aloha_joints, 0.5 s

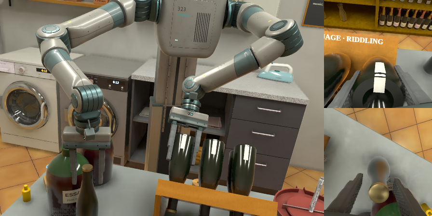R joints 65 49 -82 78 -104 76 30, 652 -407 201, 0 0 -100, 0 -100 0, 65. L joints 88 0 -128 103 29 -63 -52, 612 -114 244, 62 -23 -75, -17 -97 15, 69. Torso joints 924. Base. Camera 1408 -347 744, -91 18 -37, 15 98 9
[1.530, -0.001, -2.226, 1.797, 0.504, -1.097, -0.912, 0.54, 1.133, 0.851, -1.432, 1.365, -1.818, 1.320, 0.527, 0.50, 0.924, 0.000, 0.000, 0.000]

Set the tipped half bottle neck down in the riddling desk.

[1.531, -0.001, -2.225, 1.795, 0.506, -1.095, -0.915, 0.66, 1.135, 0.844, -1.435, 1.358, -1.821, 1.326, 0.528, 0.19, 0.924, 0.000, 0.000, 0.000]
